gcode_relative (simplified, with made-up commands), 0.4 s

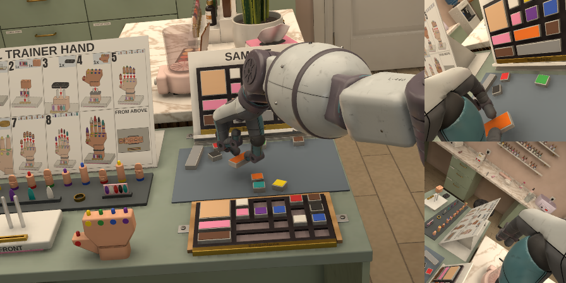R 647 -249 466, 0 0 -100, 100 0 0, 119, tips 21 -14 152, 30 130 154, 6 130 155. L 693 8 5, 0 0 -100, -70 72 0, 8, tips 24 -36 133, 27 -75 135, 9 -54 80. Camera 718 1156 628, 2 -89 -45, -100 2 -10

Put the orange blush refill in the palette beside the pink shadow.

T1 G91 G1 X0.0 Y-0.2 Z0.0
T2 G91 G1 X-1.9 Y79.5 Z0.8 A0.0 B-0.2 C-15.6 S0.0
T2 M100 (middle) 0.0 -2.0 -0.3
